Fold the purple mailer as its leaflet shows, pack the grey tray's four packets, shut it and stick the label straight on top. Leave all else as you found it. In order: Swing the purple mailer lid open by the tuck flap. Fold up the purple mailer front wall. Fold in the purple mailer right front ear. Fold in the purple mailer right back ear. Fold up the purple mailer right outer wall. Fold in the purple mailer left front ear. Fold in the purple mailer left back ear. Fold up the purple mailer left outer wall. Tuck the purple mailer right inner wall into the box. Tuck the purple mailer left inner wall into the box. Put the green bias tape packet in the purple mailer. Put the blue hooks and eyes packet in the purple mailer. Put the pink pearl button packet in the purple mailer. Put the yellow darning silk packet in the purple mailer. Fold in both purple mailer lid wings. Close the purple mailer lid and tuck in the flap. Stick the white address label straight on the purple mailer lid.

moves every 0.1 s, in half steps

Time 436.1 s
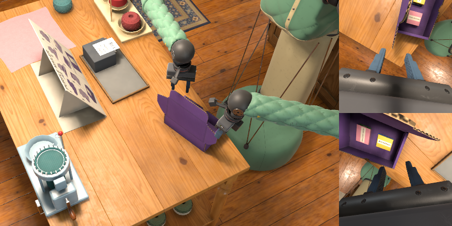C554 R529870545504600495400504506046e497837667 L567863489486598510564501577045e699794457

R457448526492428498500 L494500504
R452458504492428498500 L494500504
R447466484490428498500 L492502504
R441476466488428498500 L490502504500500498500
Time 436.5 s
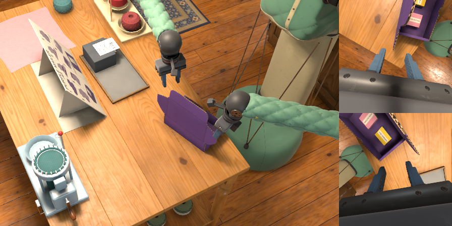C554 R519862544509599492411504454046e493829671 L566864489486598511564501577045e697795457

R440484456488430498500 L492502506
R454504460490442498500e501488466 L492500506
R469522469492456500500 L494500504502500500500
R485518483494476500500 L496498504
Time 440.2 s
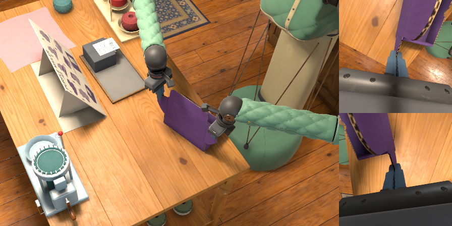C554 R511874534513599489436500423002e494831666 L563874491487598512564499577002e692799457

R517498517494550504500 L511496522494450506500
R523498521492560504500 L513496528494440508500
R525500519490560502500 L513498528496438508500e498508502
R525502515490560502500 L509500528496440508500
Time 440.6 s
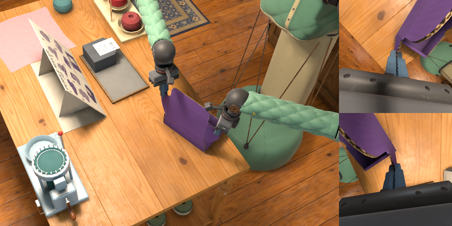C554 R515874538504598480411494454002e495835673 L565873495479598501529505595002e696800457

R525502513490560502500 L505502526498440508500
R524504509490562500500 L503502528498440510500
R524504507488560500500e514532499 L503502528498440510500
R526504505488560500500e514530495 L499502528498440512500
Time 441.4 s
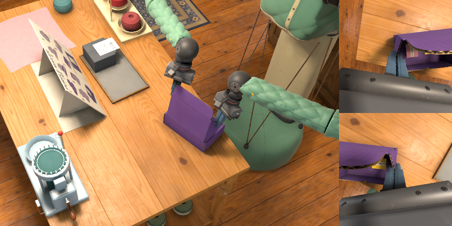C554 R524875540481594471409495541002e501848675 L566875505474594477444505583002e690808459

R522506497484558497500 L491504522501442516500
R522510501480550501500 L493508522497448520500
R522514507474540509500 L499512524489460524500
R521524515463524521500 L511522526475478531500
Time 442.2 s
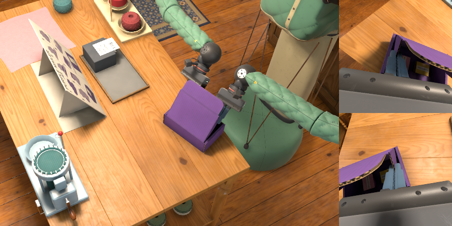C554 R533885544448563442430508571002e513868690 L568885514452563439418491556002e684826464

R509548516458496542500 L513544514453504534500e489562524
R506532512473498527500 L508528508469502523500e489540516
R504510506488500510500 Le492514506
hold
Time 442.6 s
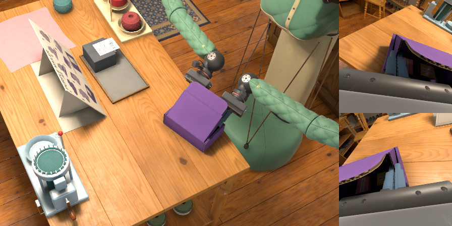C554 R534891545440539431427509568002e519874700 L570891516442539428420491560002e683834467

R500500502 L502498502
hold
hold
L500496504500500500518
hold
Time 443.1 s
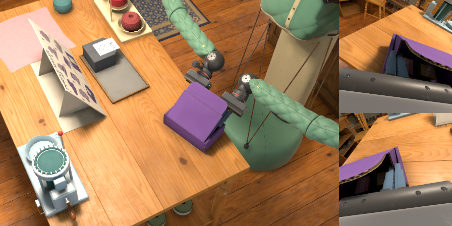C554 R534891545440539431427509568002e519874700 L570891516442539428420491560003e683834467

hold
hold
R500498502500500500500 L513490514498502498500
L535476533496504494500
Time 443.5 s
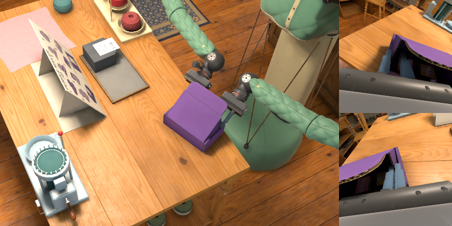C554 R534891546439539431427508568002e519874700 L570891517442539429420492560020e683834467

L561464532496506494500e528484493
L580460505498506496500e563464484
L567460478506516490510e599430472
L535466463517536473500e617396472
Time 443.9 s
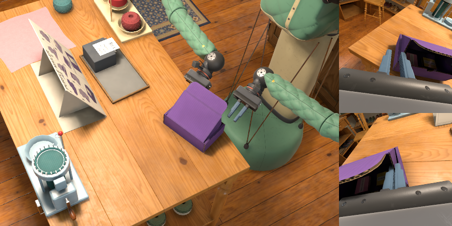C554 R534891546439539431427508568002e519874700 L584884518439542433424496565020e696827464

L503468460525552463518e619372474
L485474465529558461500e597374482
L477476471529556463510
L475478475527550469500
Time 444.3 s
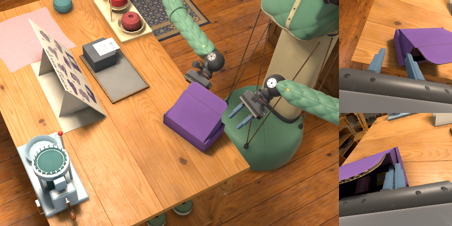C554 R534891545439539431427508568002e519874700 L583879510435569468454498589048e716802460

L475480477525546471510
L475482479523542475500
L473484483523538479500
L473488485521538481500e464448491
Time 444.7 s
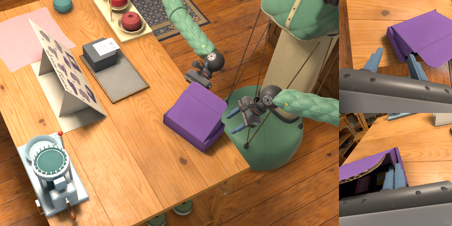C554 R534891546439539431427508568002e519874700 L579876506443582496479490597058e718789459

L470490489521538485511e454464492
L462494491524538487500e454498492
L458500494528538491500e452542496
L452504498530540495512e444558496
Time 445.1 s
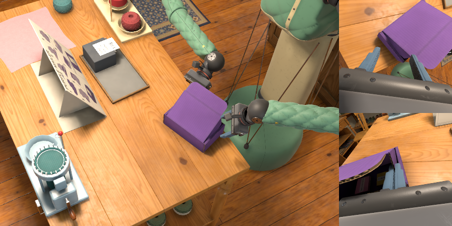C554 R534891545439539431427508568002e519874700 L570875503456585529507472596069e711788458

L436510504538542503500
L420520515544542510510
L409524521547540514500
L407532529549540516500
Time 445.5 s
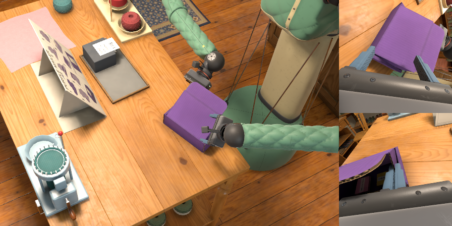C554 R534891545439539431428508568002e519874700 L554880504467569565537446576091e693804458

L426538545537530515500e389596526
L448544564518516509500e417566523
L470534561506506504500e445538516
R502498502500500500518 L488524544e466528511
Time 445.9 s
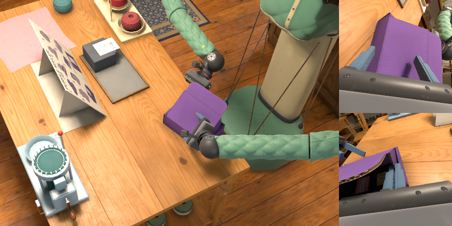C554 R534891545439539431427508568002e519874700 L542889514474554580551437559091e677818462

L495510524
R502498502 L498504512
hold
R500496504
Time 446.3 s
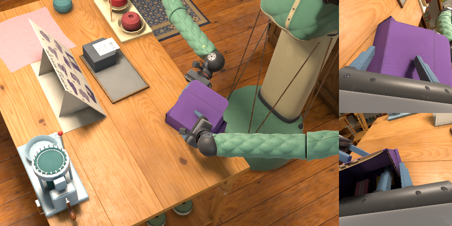C554 R534892545439539431428508568020e519875700 L541890517473553580551437559091e675820463

R513486522502498502500
R530472547504496506500e491484526
R519462569504496506500e484472551
R489460582504498502494e477456571
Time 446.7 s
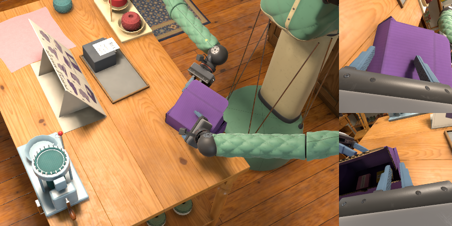C554 R537887554440539431426504567020e518871706 L541890517473553580551437559091e675819463

R485460571515498485500e466446551
R504458550531496469500e470458511
R525458531542494458495e493498474
R539460519550494452500e500518444
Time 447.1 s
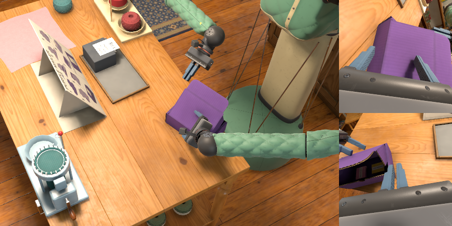C554 R537879565451562439425505566007e513865712 L541890517473554580551437559091e675820463

R546462508554494448500
R548462500556494448500
R548466494558494450493
R550468486560494450500
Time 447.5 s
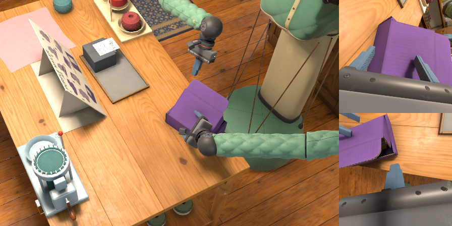C554 R546872566481593469424507565000e511864692 L541890517473553580551437559091e675820463

R549470478562496450500e489476360
R545476472560496454500e469436371
R545478464560496456500e455402376
R544480458564496454500e457386375
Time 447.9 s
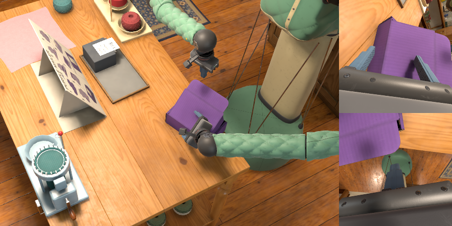C554 R556868560514598512424503565000e505853665 L541890517473553580550437559091e675820463

R546482450558498458500e471388377
R544496440539500473500e490412392
R538508441521500483500e503436408
R521506465e506468446
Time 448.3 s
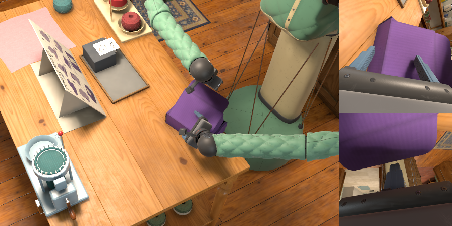C554 R565868548534584541423499564000e502834643 L541890517473553580550437559091e675819463

R506500492502500498500e503490480 L500496504498500500500
hold
hold
hold
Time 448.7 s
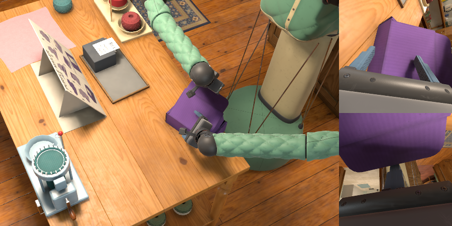C554 R565868547535584542423499564000e502832642 L541890517473554580550437559091e675819462

hold
R498494496504498496500e503492486
R492492492508498494500e501482480
R488494488506498496500e499474476 L502496502502500498500
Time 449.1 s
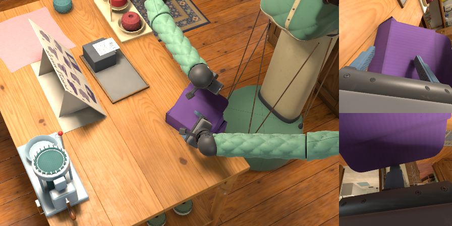C554 R564867546536582545423500564000e502830640 L541890517473554580550437559091e675819462

R488500488e497474482 L500496500506498494500
R488504488e497474484 L500496502508498494500
R490508490496500502500e497476486 L500496504508500494500
R496516496494500504500e498482492 L502496504508500494500
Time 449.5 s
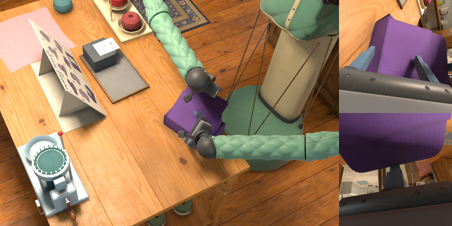C554 R563868543537581546422500563000e500824638 L540890516474551582547432556091e674820463

R500522504494500504500e496482496 L502494504508500494500
R504532508492500506500e494480500 L502496504506500496500
R504538508488500508500e496492502
R502542506488500510500e500508504 L502498506500500498500
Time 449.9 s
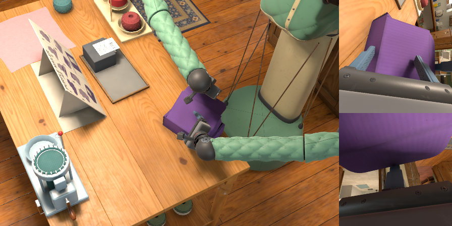C554 R563875544534584542422500563000e498820639 L540889516475548584545428554091e674821463

R500548502488500510500e504518504
R494548494488500508500e506518500
R488544488488500508500
R485536485486500511500 L502498504500500500500
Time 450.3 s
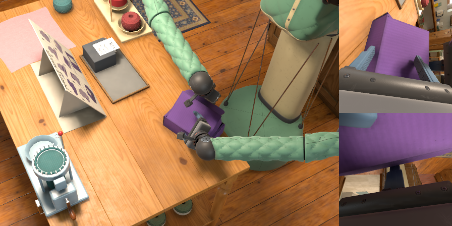C554 R562885543528589535422500563000e499823640 L540889516475548584544429554091e674820463

R483526483483500515500 L504500506498500502500
R483520481473500521500 L504500506496500502500
R483518483465500527500 L504500506494500504497
R485514487463500529500 L504500508492500506500
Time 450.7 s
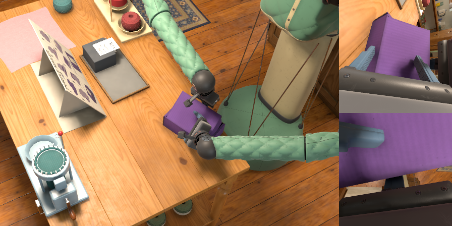C554 R559890539515597518422500563000e498823643 L541889516474550583546431556088e675820463

R490510490467500527500 L504502508490500506500
R494506494471500525500 L504506508486500511500
R498504498473500521500e494496512 L506510508484502513500
R500502500477500519500 L506510510483502515500
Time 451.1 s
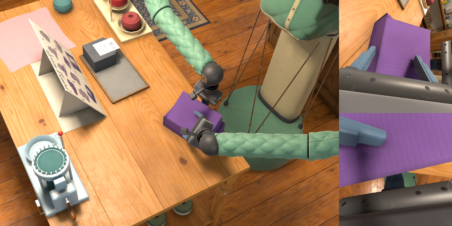C554 R557893537499600499422499563000e496822647 L541890517471554579549438561088e677819462

R500498502477500519500 L506512510481500515497e500498500
R504498506479500517500 L504510508479500515500e500492498
R507496514483500515500 L504506506479500515500e502492498
R511480536488500510500 L504508508477502517500
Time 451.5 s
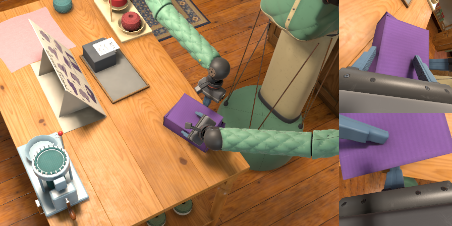C554 R558893538485597482422500563000e495822650 L542892518464561570556454569085e680817461

R510458558 L504508508477500519497
R493454580500494506500 L504510508475500521500
R467458589504484512510e472456567 L504512506475500521500e502494500
R435468592509476520507e471442579 L502512504479500517500
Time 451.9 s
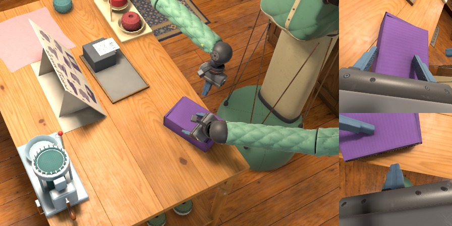C554 R556885553480596480419496559000e490815662 L543894519455567560561475575082e684814460

R413478587511472526509e473440585 L500508504486500511500
R399482588511468528500e479444595 L500506504492500506500
R401484586511468528507e484446599 L500498502496500502497
R401482586509468528500e490446604 L500476500496500500497
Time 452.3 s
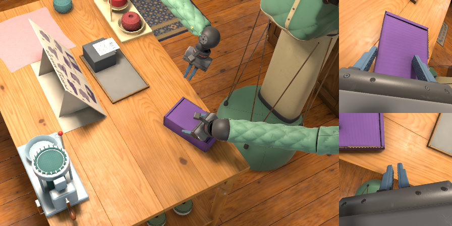C554 R536881570466592480411476539011e485803683 L543896519452568555563482576082e684813460

R401482588509468528503e496450610 L500452498494500496480
R401482588509468528500e502452614 L506446494483502487500
R403482588511468528503e510462612 L514456489469504475479
R399482588511468530500e516466617 L515464483459504468500
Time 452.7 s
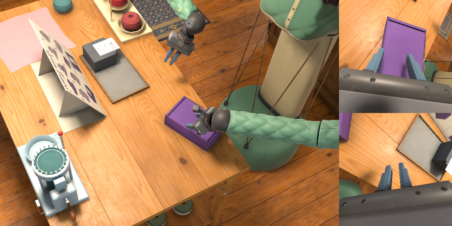C554 R515877589453585477412456515017e486792708 L544887517459578547562486577041e681801458

R403484586509470528503e524472615 L517474485457504464479
R399484588509468528500e533472623 L519478481455504462500
R401484588509468528504e541480623 L521480481455506462479
R403484586509468530500 L521480481455506462500
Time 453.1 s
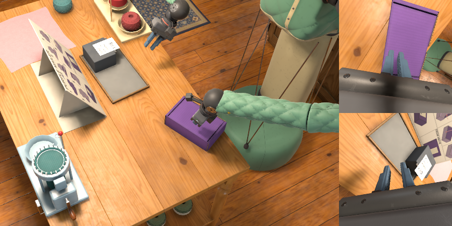C554 R493875606443576470422438491024e493787736 L548883514483596520562494578000e667784459

R405482584509468528503e550486612 L519478483457504466500
R403484584509468528500e556490606 L514486489471502477500
R409490579507470528500e556498596 L508494494488502490500
R430518561507478522500
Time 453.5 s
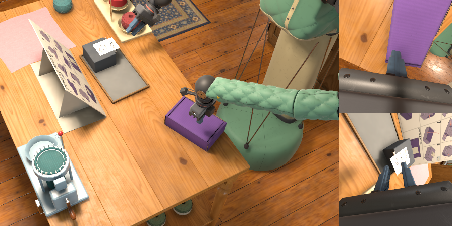C554 R473872624437566460440425471027e505785761 L550880511499600500563500578000e657775462

R454546544505484516500 L504500498
R477538521502490508500
hold
hold
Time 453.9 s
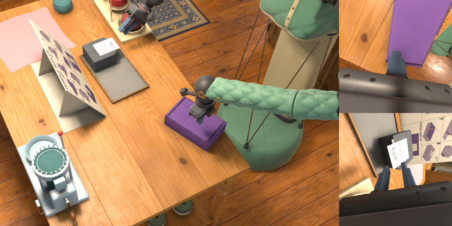C554 R466879630436563456448422464027e509787766 L550880511500600500563500577000e656776462

hold
hold
R502496500
R502496498 L504496498
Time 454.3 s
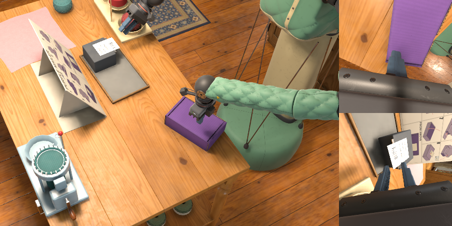C554 R466879630436563456448422465027e509787766 L550880511500600500563500577000e656776462

R504496496 L506498496
hold
hold
hold
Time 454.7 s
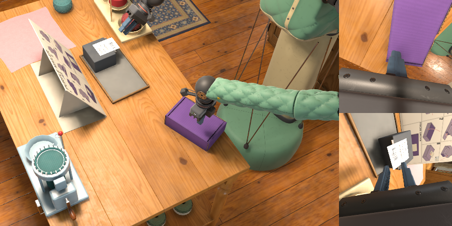C554 R466879629436563456448422465027e508787766 L550880511500600500563500577000e657776462

R488520490496502506500
R471544481492502510500
R467546477494500508500
R469530479498500506500
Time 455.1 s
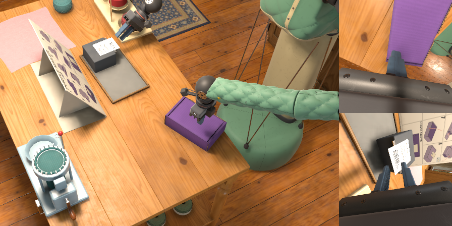C554 R461887626432558455451419468027e505790760 L550880511500600500563500577000e657776462

R473518481
R479512483500500500488e476502459
R488500488
R498490496
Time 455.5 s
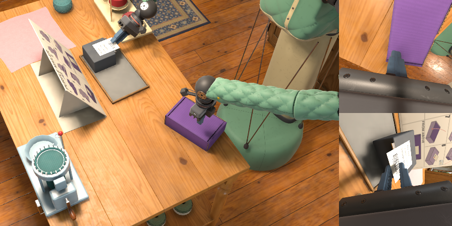C554 R456890623432558455452418468015e502791755 L550880511500600500563500577000e657775462

hold
hold
hold
R500496498500500502485
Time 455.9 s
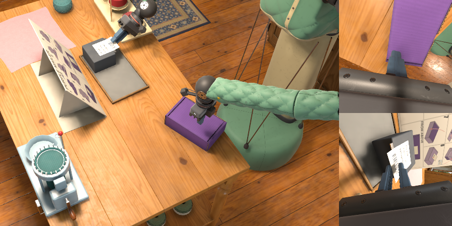C554 R456889623432558455452418468015e502791755 L550880511500600500563500577000e657776462

hold
hold
hold
hold
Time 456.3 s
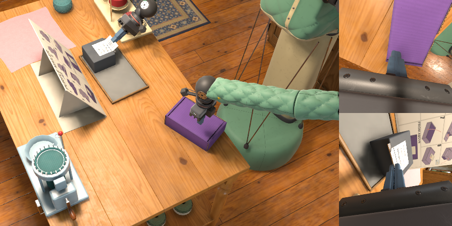C554 R456888622431556455453417469000e502791755 L550880511500600500563500577000e657776462

hold
R504498500
R504486502
R508470502
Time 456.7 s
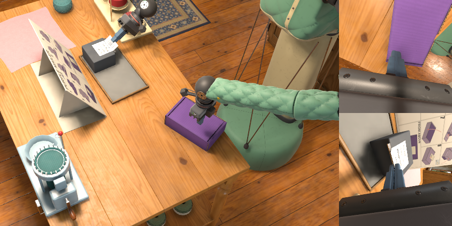C554 R455887622431557455453418469000e502790756 L550880511500600500563500577000e657776462

R514454501
R532442493498498500500
R551438474496496502500e494484492
R574460441496492506500e474498457
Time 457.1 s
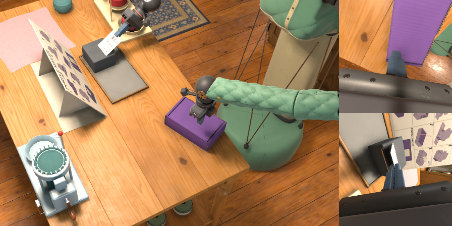C554 R462877620432556453453417469000e504787759 L551880511500600500563500577000e657775462

R589486413494490508500e455510420
R600502398492490508500e446520398
R600502396492490508500
R598500400492488508500
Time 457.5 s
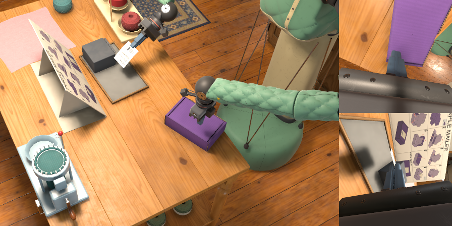C554 R481876601432550446460413469000e495791741 L550880510500600500563500577000e657776462

R599498404492488508500e462536387
R601500404492490508500e463536373
R602498398492488508500e469538365
R600502400492488508500e477542367
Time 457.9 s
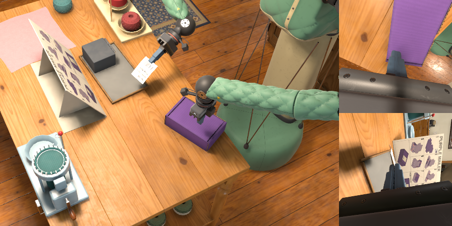C554 R502876580435543438468410471000e488799717 L550880511500600500563500577000e657775462

R596502402492490508500e485544366
R598500400492490508500e491544364
R598500402492488508500e501544366
R599500404492488508500e509544368
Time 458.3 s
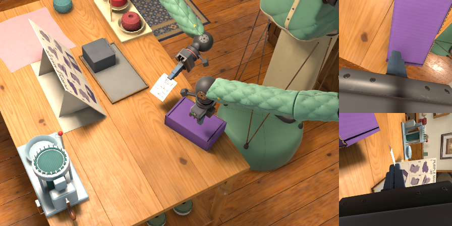C554 R522877559437536431475407474000e486808689 L550880510500600500563500577000e657775462

R600500402492488508500e517546365
R597500404492488508500e523542371
R593504407492490508500e529542377
R570522433494492506500e529542411
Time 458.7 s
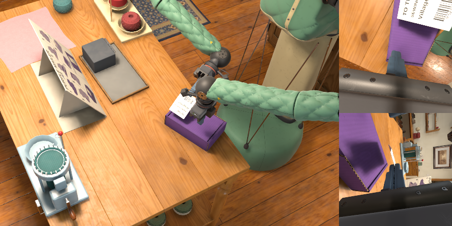C554 R540877541441529425482404477000e491817662 L551880510500600500563500577000e657775462

R545538460496494502500e526540443
R517532485e513526477
Re506508492
hold
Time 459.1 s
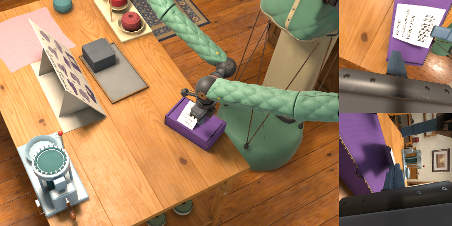C554 R548884533443526422485403479000e494822654 L551880510500600500563500577000e657775462

R502496504
hold
hold
R500498504
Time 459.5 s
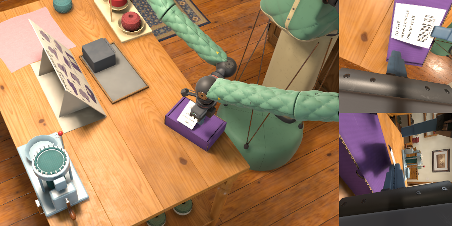C554 R548884533443526422485404479000e494822654 L551880510500600500563500577000e657775462

R498500506
L500496504
hold
hold
